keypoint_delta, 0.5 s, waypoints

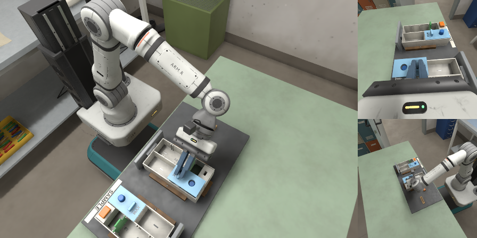R -20 622 227, -44 62 -65, -83 0 56, 7. Camera 722, -3 83 55, 100 4 0

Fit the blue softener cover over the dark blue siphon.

R500518500495500505507500497
